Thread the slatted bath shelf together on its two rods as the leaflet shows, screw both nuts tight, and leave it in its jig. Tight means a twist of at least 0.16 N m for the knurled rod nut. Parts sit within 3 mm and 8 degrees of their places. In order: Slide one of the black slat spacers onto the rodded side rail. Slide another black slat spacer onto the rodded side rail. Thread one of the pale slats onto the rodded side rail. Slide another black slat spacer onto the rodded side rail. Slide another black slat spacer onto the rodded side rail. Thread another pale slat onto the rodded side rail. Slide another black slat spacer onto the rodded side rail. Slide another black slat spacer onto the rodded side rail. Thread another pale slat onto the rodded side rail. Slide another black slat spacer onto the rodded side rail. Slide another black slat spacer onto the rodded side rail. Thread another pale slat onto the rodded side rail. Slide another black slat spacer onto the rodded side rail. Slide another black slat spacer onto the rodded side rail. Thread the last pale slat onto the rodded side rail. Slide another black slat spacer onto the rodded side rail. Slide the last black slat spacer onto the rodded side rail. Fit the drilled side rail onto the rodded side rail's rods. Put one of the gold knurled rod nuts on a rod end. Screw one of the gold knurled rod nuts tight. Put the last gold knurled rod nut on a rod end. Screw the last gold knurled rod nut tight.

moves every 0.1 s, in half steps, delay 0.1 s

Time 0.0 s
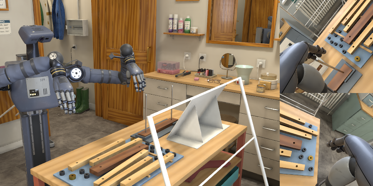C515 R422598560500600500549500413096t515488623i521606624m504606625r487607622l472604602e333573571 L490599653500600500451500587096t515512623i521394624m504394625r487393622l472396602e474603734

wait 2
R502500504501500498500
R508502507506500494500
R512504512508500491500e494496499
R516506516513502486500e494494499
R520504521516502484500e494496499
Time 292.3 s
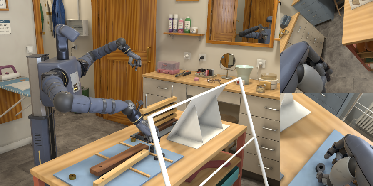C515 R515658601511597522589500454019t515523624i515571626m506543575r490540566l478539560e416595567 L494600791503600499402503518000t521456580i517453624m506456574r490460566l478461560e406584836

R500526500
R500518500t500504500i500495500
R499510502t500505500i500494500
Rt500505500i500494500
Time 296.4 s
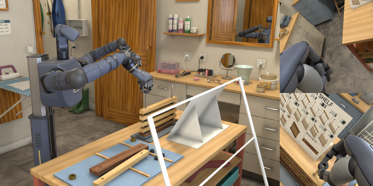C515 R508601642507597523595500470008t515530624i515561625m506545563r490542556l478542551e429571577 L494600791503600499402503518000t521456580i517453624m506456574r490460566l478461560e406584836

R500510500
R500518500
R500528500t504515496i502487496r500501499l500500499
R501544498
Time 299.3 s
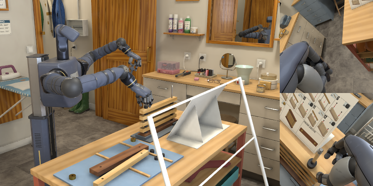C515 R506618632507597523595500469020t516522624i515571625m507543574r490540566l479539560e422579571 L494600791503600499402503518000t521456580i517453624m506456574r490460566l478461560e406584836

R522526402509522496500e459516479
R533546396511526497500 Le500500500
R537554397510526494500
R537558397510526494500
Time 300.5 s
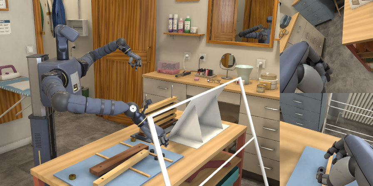C515 R525653578530590532572500431020t516522624i515571625m507543574r490540566l479539560e414594567 L494600791503600499402503518000t521456580i517453624m506456574r490460566l478461560e406585836

R501536498500502500500
R499518502
R499506502
hold
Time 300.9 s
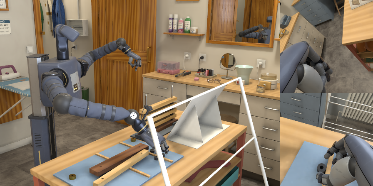C515 R526658578530590531572500430020t516522624i515571625m507543574r490540566l479539560e415596567 L494600791503600500402503518000t521456580i517453624m506456574r490460566l478461560e406584836

hold
R502512501
R502524504
R501526503
R500518500t499504500i500497500
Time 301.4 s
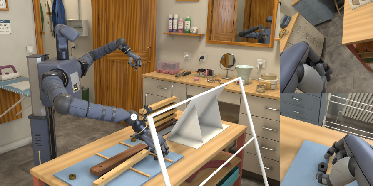C515 R526661578530590531572500430020t516522624i515571625m507543574r490540566l479539560e416598568 L494600791503600500402503518000t521456580i517453624m506456574r490460566l478461560e406584836

R500510500t499505500i500496500
Ri500496500
Rt500504500i500496500
Rt500504500i500496500
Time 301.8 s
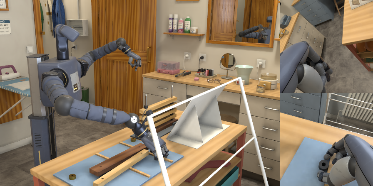C515 R526663578530590531572500430013t515527624i515568625m507543574r490540566l479539560e416598568 L494600791503600500402503518000t521456580i517453624m506456574r490460566l478461560e406584836

Rt500504500i500496500
Rt500504500i500496500
Rt500500499i500499500
Rt501505498i501494498m500500499r500500499l500500499
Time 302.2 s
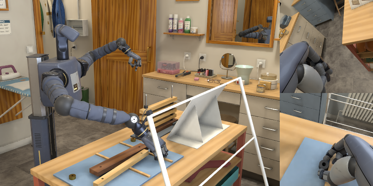C515 R526663578530590531572500430009t515530625i515565626m507543574r490540566l479539560e416598568 L494600791503600499402503518000t521456580i517453624m506456574r490460566l478461560e406584836

Rt501510497i502489497m500500497r500500497l500500497
R500498500t501514496i502487496
R500484500m500500497r500500497
R500466500m500500497r500500497l501501498
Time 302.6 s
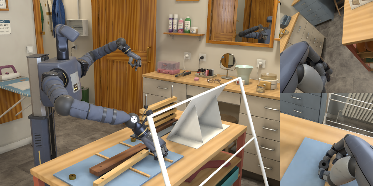C515 R526662578530590531572500430006t514531624i516563625m507543571r490540563l478539557e416598568 L494600791503600500402503518000t521456580i517453624m506456574r490460566l478461560e406584836

R496444502t502513497i501488496m500500497l501501498
R492426509m500500497r500500497l501501498
R482410531500498500500m500500497l500500498e481464489
R469404554500496500500t503513496m500500497r500501497l500500498
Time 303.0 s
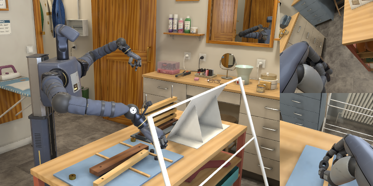C515 R524647581531590531572500431006t514532624i515563625m507544568r490540560l479541554e413593566 L494600791503600500402503518000t521456580i517453624m506456574r490460566l478461560e406584836

R456404572500496500500
R450408582500494500500m500500497r500501498l500501498
R448412585
R448412585501494503500
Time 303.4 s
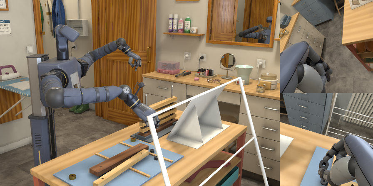C515 R514627597530590532574499433006t515532624i515563625m507544564r490541557l478541552e407587564 L494600791503600499402503518000t521456580i517453624m506456574r490460566l478461560e406585836

R449412588501494503500t502512496m500501499r500501499l500501499e499466502
R450412589502494501500
R454412591502494501500
R461416595
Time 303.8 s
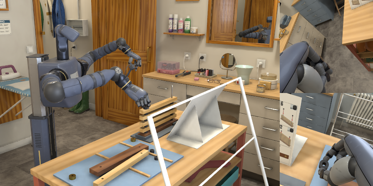C515 R504608616529590533576499436007t515532624i515563625m507544563r490542556l478542551e409580565 L494600791503600500402503518000t521456580i517453624m506456574r490460566l478461560e406585836

R488430604499494502500
R517448614499492502500e584454547
R551470615502494501500e598458562
R572488611502496501500e601468573
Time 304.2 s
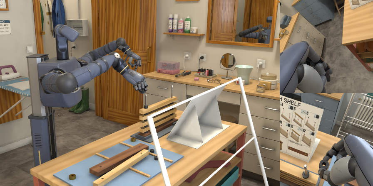C515 R506597638527590534579500439007t515532624i515563625m507544563r490542556l478542551e425572574 L494600791503600500402503518000t521456580i517453624m506456574r490460566l478461560e406584836

R582500606502494501500e598478582
R584502602
R587502601501496498500
R586504603499496497500
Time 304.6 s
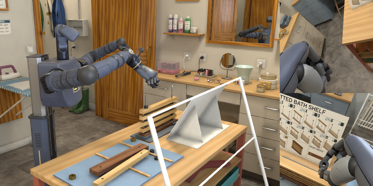C515 R523597660525590535581501441007t515532624i515563625m507544563r490542556l478542551e444568593 L494600791503600500402503518000t521456580i517453624m506456574r490460566l478461560e406584836

R583504599501496498500
R579506595501496498500e555498604
R568508581
R557506565
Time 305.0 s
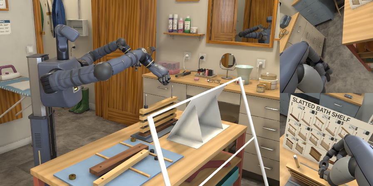C515 R540598681524590536583501444007t515532624i515563625m507544563r490542556l478542551e457568615 L494600791503600500402503518000t521456580i517453624m506456574r490460566l478461560e406584836

R540508546
R527506530
R514504513
hold
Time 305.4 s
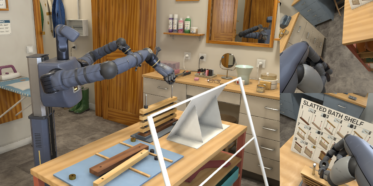C515 R546599688524590536583500444007t515532624i515563625m507544563r490542556l478542551e460569625 L494600791503600500402503518000t521456580i517453624m506456574r490460566l478461560e406584836

hold
hold
R506502506
R509504512
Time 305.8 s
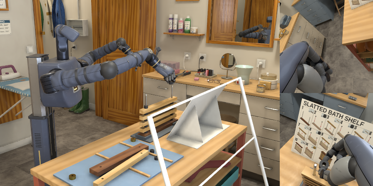C515 R546600688525590536582500443007t515532624i515563625m507544563r490542556l478542551e460570625 L494600791503600500402503518000t521456580i517453624m506456574r490460566l478461560e406584836

R511504518
R510500515
R507502511
R506504506
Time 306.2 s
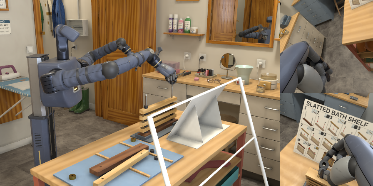C515 R548600692525590536583500444007t515532624i515563625m507544563r490542556l478542551e461570629 L494600791503600499402503518000t521456580i517453624m506456574r490460566l478461560e406584836

R503506502
R500506500
R498506499
R498508499
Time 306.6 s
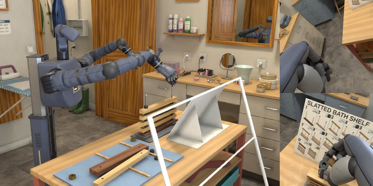C515 R549602692525590536582500443007t515532624i515563625m507544563r490542556l478542551e461571630 L494600791503600499402503518000t521456580i517453624m506456574r490460566l478461560e406584836

R500516500
R500528500e502508497
R500546500e501514491
R500558500
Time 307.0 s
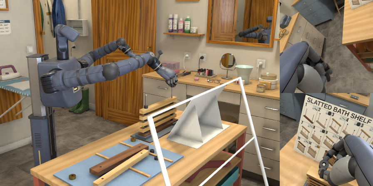C515 R549607692525590536583500444007t515532624i515563625m507544563r490542556l478542551e462573629 L494600791503600499402503518000t521456580i517453624m506456574r490460566l478461560e406584836

R499566497
R501564498
R501550498
R500532500t502509498i502490497r500501499
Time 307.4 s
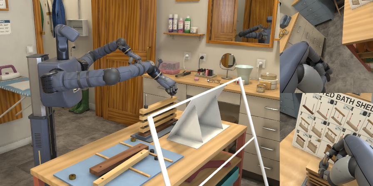C515 R549620692525590536583500443007t515532624i515563625m507544563r490542556l478542551e463580628 L494600791503600499402503518000t521456580i517453624m506456574r490460566l478461560e406584836

R498514499t501503499i501497499r500501500
R498504499t500499500i500501500r500499500
Rt500498500i500502500r500499500
Rt500497500i500503500
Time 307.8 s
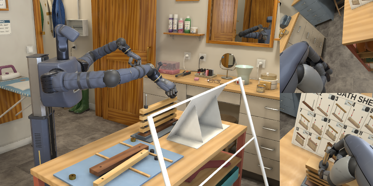C515 R549622692525590536582500443010t515530624i515565625m507544563r490542556l478542551e463581627 L494600791503600499402503518000t521456580i517453624m506456574r490460566l478461560e406584836

Rt500496500i500504500
Rt500495500i499505500m500499505r500499502l501498502
Rt500496500m500500506r500499506l500499503
Rt500497500m499500506r500499505l500499504
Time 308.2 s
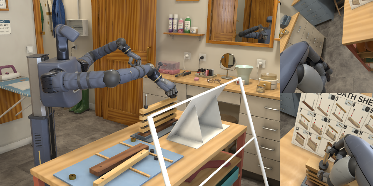C515 R549622692525590536582500443017t515525624i515570625m507544567r491541558l478541553e463581627 L494600791503600499402503518000t521456580i517453624m506456574r490460566l478461560e406584836

Rm499500506l500499503
R498498499m500500502r500500502l501497504
R491484488m500500502l501498503
R483470474m500500502r500500502l501499503
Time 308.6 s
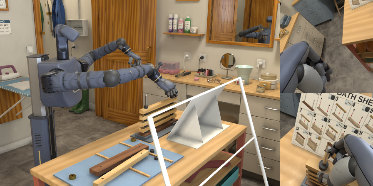C515 R548621691525590536582500443019t515524624i515571625m506544571r491540562l479538557e462580626 L494600791503600499402503518000t521456580i517453624m506456574r490460566l478461560e406584836

R480464467r500500502e487474462
R479468469m500500502
R486478480r499500502l500501501
hold
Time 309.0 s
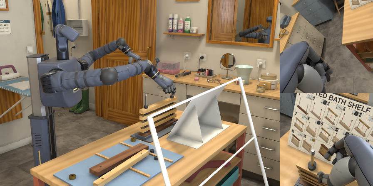C515 R544615685525590536582500443018t515523624i515571625m506543574r490540565l479539559e460576619 L494600791503600499402503518000t521456580i517453624m506456574r490460566l478461560e406584836

hold
Rr500500501
hold
hold
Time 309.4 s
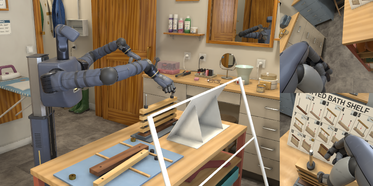C515 R544615685525590536582500443018t515523624i515571625m506543574r490540566l479539560e460576619 L494600791503600499402503518000t521456580i517453624m506456574r490460566l478461560e406584836

Rt500498501i500502501m500500501
Rt500491502i501510502m499500509
Rt500479502i502521502m498513534
Rt501473500i505528499m497541548
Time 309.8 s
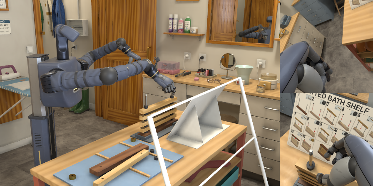C515 R544615685525590536582500443033t515514626i516582627m506543586r490540566l479539560e460576619 L494600791503600499402503518000t521456580i517453624m506456574r490460566l478461560e406584836

Rt501474497i507523497m500555540
Rt500483497i507514497m502546518
R500500500m502528502
Rm501513499
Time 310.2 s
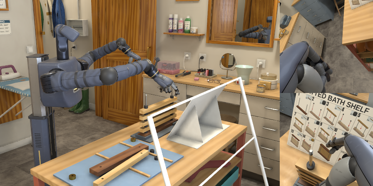C515 R544615685525590536582500443096t515489623i523605624m506600626r490540566l479539560e460576619 L494600791503600499402503518000t521456580i517453624m506456574r490460566l478461560e406584836

hold
R498498499t500508501i500494501m500496500
R492488491t500517501i500485501m500488500
R484476479t500516501i500486501m500488500
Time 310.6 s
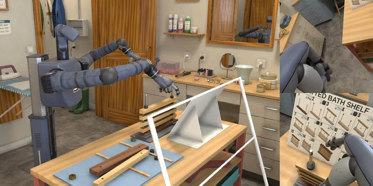C515 R544614685525590536582500443088t515496624i524598626m506600625r490540566l479539560e460576618 L494600791503600499402503518000t521456580i517453624m506456574r490460566l478461560e406584836

R473460466t500513500i500489500m500488500
R462448455t500514500i500489500m500488500
R451438441t500515500i500489500m500488500
R440434428t500514500i500489500m500488500e454466427
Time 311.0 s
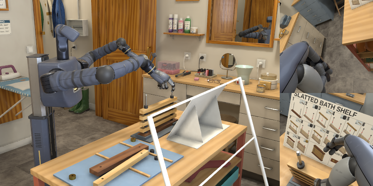C515 R536604676525590536582500443055t515514624i524583626m506585625r490540566l479539560e455571608 L494600791503600499402503518000t521456580i517453624m506456574r490460566l478461560e406584836

R431450416495500504500i500489500m500488500e446468422
R424470407491500508500t500502500i500495500m500493500e441478422
R421486405488500509500t500501500i500495500m500495500e437490422
R419494404488500509500m500499500e431498423
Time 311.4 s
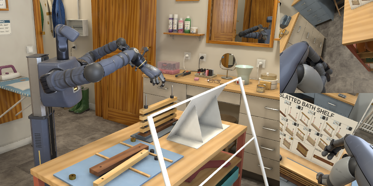C515 R521596657522592531582499443037t515521624i524574626m506574625r490540566l479539560e442566591 L494600791503600499402503518000t521456580i517453624m506456574r490460566l478461560e406584836

R419500404488500509500t501506499i500495499m500497499r500500498l500500499e428502428
R420504403488500509500t500501500i500498500m500499500r500499500l500499500e424506432
R428514398488500512500i500501500m500499500r500500501
R440524393488500512500i500502500r500500501l500500501
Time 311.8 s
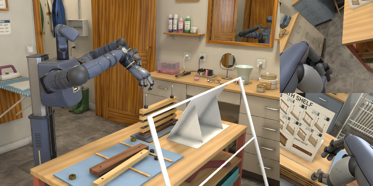C515 R504597636517596523582499443033t515523624i524570625m506572625r490540566l479539559e426568576 L494600791503600499402503518000t521456580i517453624m506456574r490460566l478461560e406584836

R458538390487502511500i500501500
R469550390488502509500
R476556391488500509500e432530465
R477556389488500509500
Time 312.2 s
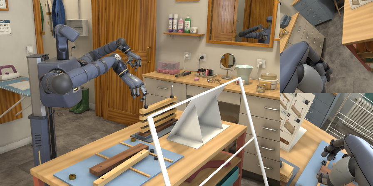C515 R496607612510598515582500442034t515523624i524571625m506572625r490540566l478539560e411575567 L494600791503600499402503518000t521456580i517453624m506456574r490460566l478461560e406584836

R477554389488502509500
R476556391488502509500
R477554392489500507500
R477554389489500507500
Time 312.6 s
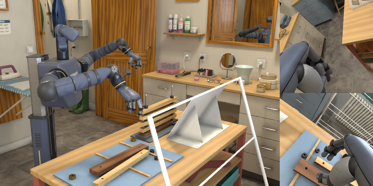C515 R491618588504600506582500442034t515523624i524571625m506572625r490540566l478539560e398582562 L494600791503600499402503518000t521456580i517453624m506456574r490460566l478461560e406584836

R477556389488502509500
R476556391486502508500
R477554392487502506500
R477556392489502507500
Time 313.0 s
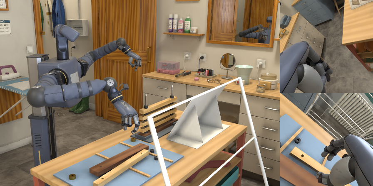C515 R486630565498600498581500441034t515523624i524571625m506572625r490540566l478539560e388587560 L494600791503600499402503518000t521456580i517453624m506456574r490460566l478461560e406584836

R479562402489500507500
R482570416489500507500
R488572442
R493570468e498504499
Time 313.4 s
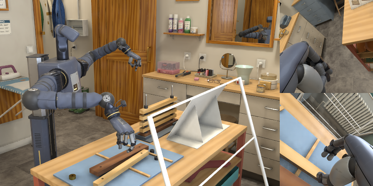C515 R482645546493599491581500441034t515523624i524571625m506572625r490540566l478539560e385590560 L494600791503600499402503518000t521456580i517453624m506456574r490460566l478461560e406584836

R497556489e501502498
R499540497e503502499
R499522502e503504499
Re501500498
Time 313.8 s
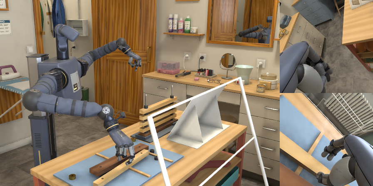C515 R482654545493599491581500441034t515523624i524571625m506572625r490540566l478539560e385590560 L494600791503600500402503518000t521456580i517453624m506456574r490460566l478461560e406584836

hold
hold
R499516502499504502500
R499530502499506502500
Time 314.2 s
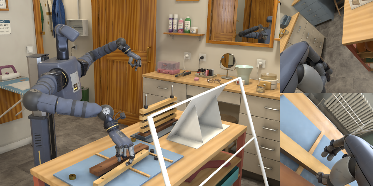C515 R482655545493599491580500440034t515523624i524571625m506572625r490540566l478539560e386590560 L494600791503600499402503518000t521456580i517453624m506456574r490460566l478461560e406584836

R500530500
R500520500
hold
hold
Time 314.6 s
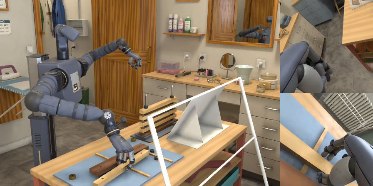C515 R482660545492599491579500439034t515523624i524571625m506572625r490540566l478539560e387591560 L494600791503600500402503518000t521456580i517453624m506456574r490460566l478461560e406584836

hold
Rt500505500i500495500m500495500
R500500500
Rt500505500i500495500
Rt500499500i500495500m500495500
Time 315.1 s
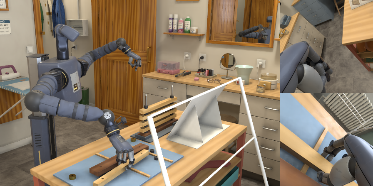C515 R482660545493599491579500439027t515526624i524567626m506568625r490540566l478539560e387591560 L494600791503600500402503518000t521456580i517453624m506456574r490460566l478461560e406584836

Ri500499500
Rt500501500i500498500m501500500
Rt501514497i499495499m500498499r500500499l501500498
Rt502525493i498489497m500493497r500500497l501500497
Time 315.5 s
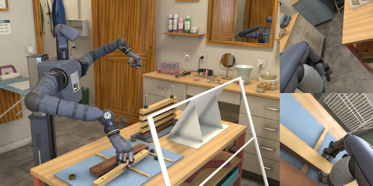C515 R482660545493599491579500439026t515524625i524566626m506566625r490540566l478539560e387591560 L494600791503600500402503518000t521456580i517453624m506456574r490460566l478461560e406584836

Rt503530489i498486495m499487494
Rt503527490r500500497l501500497
R500492500t504528490i498484495m499486494r500500497
R500480500l501500498
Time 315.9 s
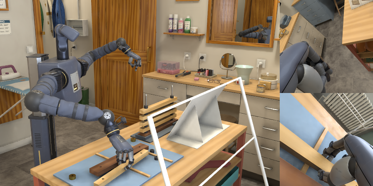C515 R481660545492599491579500439022t515528624i524565625m506566625r490540563l479539556e387591560 L494600791503600500402503518000t521456580i517453624m506456574r490460566l478461560e406584836

R500462500r500500497l500500498
R501444503
R499428513t503528490r500501497l500500498
R500414528
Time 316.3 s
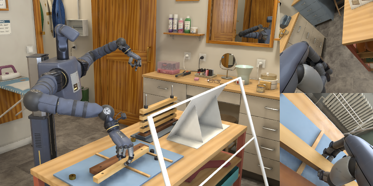C515 R482651546493599491579500439022t515528624i523565626m506565625r490540560l479539554e385590560 L494600791503600500402503518000t521456580i517453624m506456574r490460566l478461560e406584836

R501412547499502502500m500487495r500501498l500501498
R502416564
R502422575
R503422578499500502500r500501499l500501499e527478504
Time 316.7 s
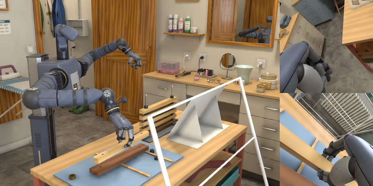C515 R482633556492599490579500438022t515528624i523565626m506565625r490541558l479540552e387587560 L494600791503600500402503518000t521456580i517453624m506456574r490460566l478461560e406584836

R503422578499502502500e536472505
R503422578499502502500e538468506
R502424580r499501499l500501499e548472509
R502422580499500502500e549464512
